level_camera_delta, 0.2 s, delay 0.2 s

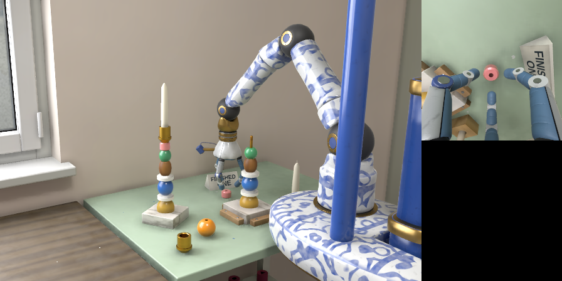R 60 561 1572, 0 100 1, 50 -1 86, 49, tips 0 -33 147, 28 16 147, -28 16 147. Base. Camera 613, 0 26 97, 100 -1 0

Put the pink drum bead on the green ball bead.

R498530499500500500501t500500500i500500500m500501500 B500500500
